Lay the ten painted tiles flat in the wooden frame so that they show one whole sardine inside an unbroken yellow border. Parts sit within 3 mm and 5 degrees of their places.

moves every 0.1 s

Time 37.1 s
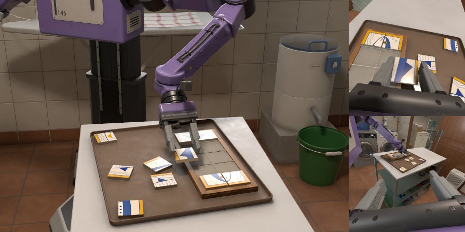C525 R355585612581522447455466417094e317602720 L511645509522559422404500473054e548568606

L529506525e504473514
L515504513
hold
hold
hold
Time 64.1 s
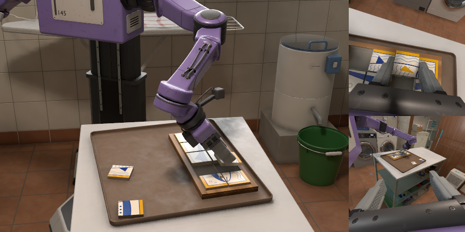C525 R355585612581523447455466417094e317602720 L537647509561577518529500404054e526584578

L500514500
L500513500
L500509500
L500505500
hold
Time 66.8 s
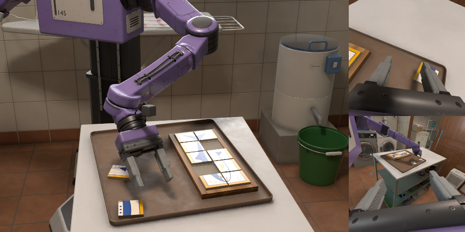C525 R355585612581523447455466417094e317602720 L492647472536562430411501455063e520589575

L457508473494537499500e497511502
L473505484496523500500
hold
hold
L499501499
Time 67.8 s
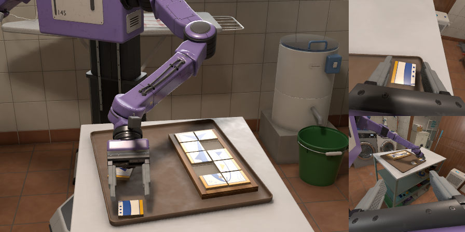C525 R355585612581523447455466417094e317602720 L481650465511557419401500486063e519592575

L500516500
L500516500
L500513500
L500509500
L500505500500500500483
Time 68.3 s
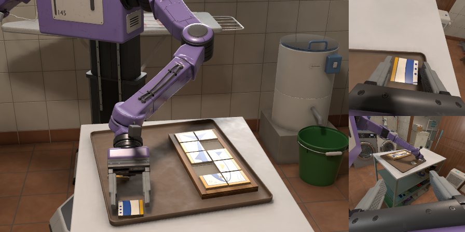C525 R355585612581523447455466417094e317602720 L481655464511557419401500486061e517594575

hold
hold
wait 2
L500495500
L503487504500497500500
L519478522500483500500
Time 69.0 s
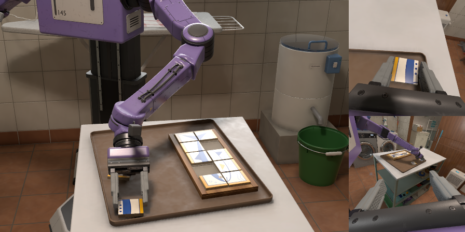C525 R355585612581523447455466417094e317602720 L481654465512558419401500485054e518594575

L537473543500466500500
L552483563500451500500
L557496569499445500500e509495504
L544505555499456500500
L527506534
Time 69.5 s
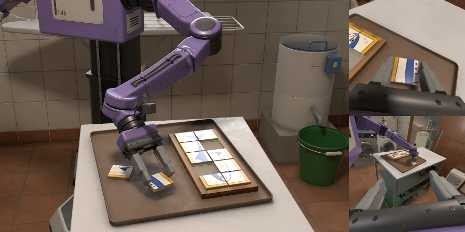C525 R355585613581522447455466417094e317602720 L496649484550558435421499439054e523590578

L512503516500487499500
hold
hold
L500499501500499500500
L500500500
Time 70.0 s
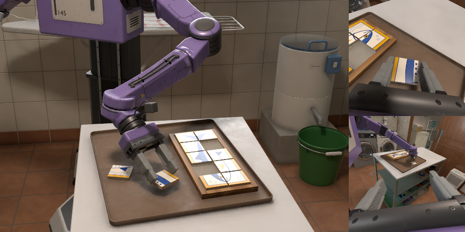C525 R355585612581523447455466417094e317602720 L499650488557557441428500430054e523590577

hold
L500504499
L500508500
L500512500
L500514500
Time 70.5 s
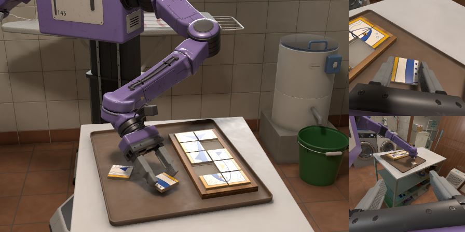C525 R355585612581523447455466417094e317602720 L499653488557557441428500430054e522591577

L501512500
L501509500
L500505500
hold
hold
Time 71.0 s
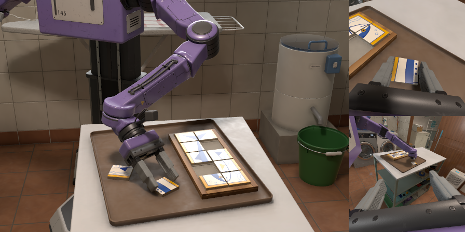C525 R355585612581523447455466417094e317602720 L499655488557557441428500430054e521592577

hold
L500501500500500500510
L500501500500500500509
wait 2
L500499500
L500493500
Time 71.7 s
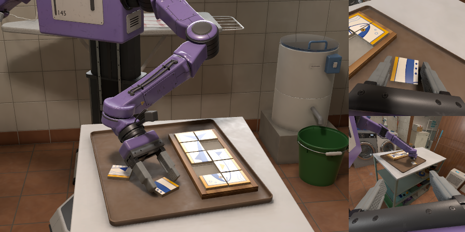C525 R355585612581523447455466417094e317602720 L499656488557557441428500430063e521592577

L500487500500501500500
L500483500500506500500
L500482500500513500500
L501484500501524501500
L501485501501536501504
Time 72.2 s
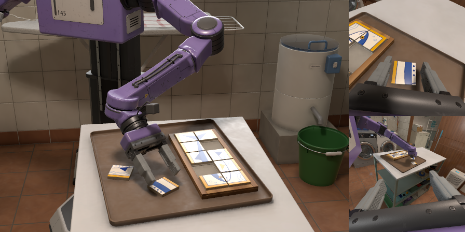C525 R355585612581523447455466417094e317602720 L499650488551557436422500438063e526589579

L501488502501545501500
L500490503501551501500
L499493504501553501500
L498496504502553501500
L498498504501544501500
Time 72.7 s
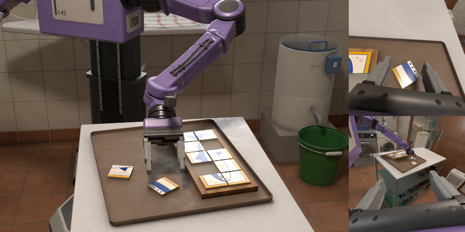C525 R355585612581523447455466417094e317602720 L499647488505559420400501494067e541579594

L499499503501533501500
L499499502500523501500
L499499501500518500500
L500500501500515500500
L500501502500515500500
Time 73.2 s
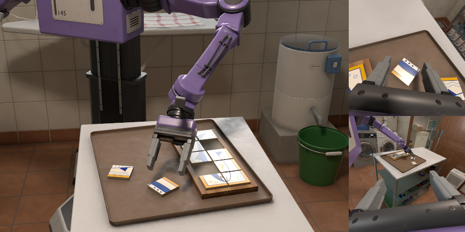C525 R355585612581523447455466417094e317602720 L499647489477560423404500529067e545575598

L500501502500515500500
L500501502500514500500
L500501501500513500500
L501501500500513500500
L500501500500513500500
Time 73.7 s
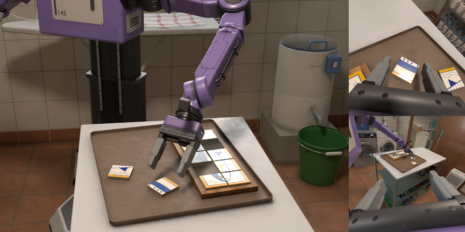C525 R355585612581523447455466417094e317602720 L499648490464561429411500545067e545575598

L500501501500513500500
L499501501499513500500
L499501501500513501500
L498501501500514501500
L499501501500515500500
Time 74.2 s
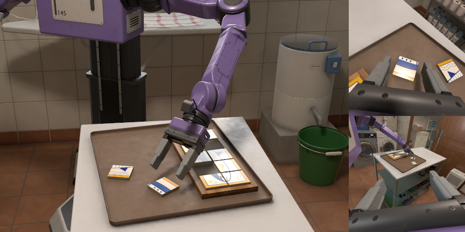C525 R355585612581523447455466417094e317602720 L499649490453561436419500559067e544576597

L499502502499517500500e495510496
L499502502499514500500
hold
hold
L500500500500502500500
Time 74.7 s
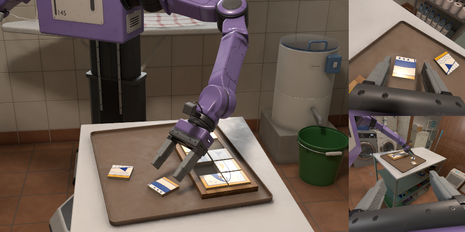C525 R355585612581523447455466417094e317602720 L499649491443560444430500571067e543579596

hold
hold
hold
L500504500
L500508500
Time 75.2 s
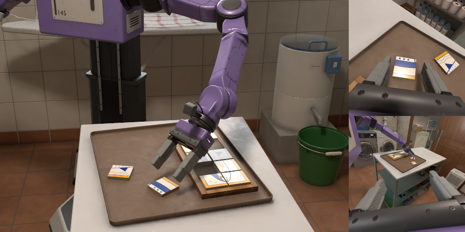C525 R355585612581523447455466417094e317602720 L499649491443560444430500572067e543579596

L500513500
L501516500
L501515500
L500513500
L500509500
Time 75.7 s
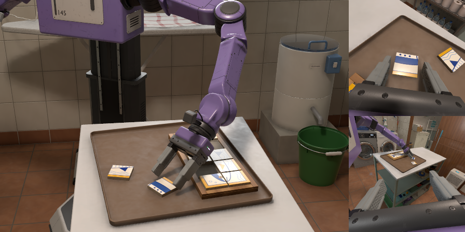C525 R355585612581523447455466417094e317602720 L499654490443560444430500572067e541581594

L500505500500500500479
L500503500
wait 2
L500500500
L500494500
L500487500500499500500
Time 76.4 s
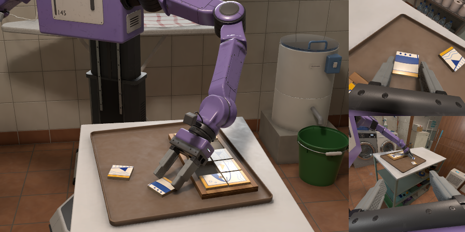C525 R355585612581523447455466417094e317602720 L499655490443560445430500572054e541582594

L502482501500494499500
L504481502501488499500
L505485502501484499500
L505489502501483500500
L505493501500484500500
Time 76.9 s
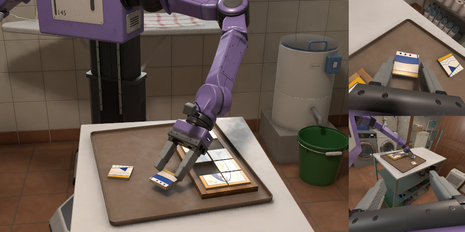C525 R355585612581523447455466417094e317602720 L500650491451562438421500562054e544577597

L505494501500484500500
L505495502500485500500
L504494502500485500500
L504495503500485500500
L504495502501483500500
